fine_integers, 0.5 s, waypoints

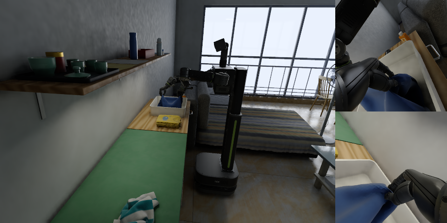R 635 -132 954, 9 14 -99, 89 43 14, 0, tips 13 30 104, 18 43 106, 2 43 105, -11 38 102, -24 39 92. L 432 -129 953, 11 -3 -99, -43 90 -7, 0, tips 15 -34 104, 17 -47 106, 1 -45 104, -11 -40 102, -23 -41 92. Base. Camera 294 1792 1500, 13 -93 -35, -99 -15 2
63467,-13162,95390,-16597,-26546,-2562,0,1273,3045,10438,1792,4341,10587,238,4259,10537,-1075,3836,10232,-2351,3947,9164,43203,-12905,95307,-6785,29638,-752,0,1470,-3429,10427,1749,-4720,10622,80,-4451,10440,-1050,-3975,10242,-2290,-4073,9179,0,0,0

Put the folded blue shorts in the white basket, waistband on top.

63429,-23217,85769,-19291,-24498,-908,0,1970,7266,7481,1459,1709,9023,431,3001,9734,-1070,3819,10225,-2351,3935,9161,43133,-22953,85740,-5297,30493,145,0,1963,-7594,7418,1565,-2048,9124,450,-3262,9790,-1035,-3904,10209,-2281,-4071,9179,0,3,0
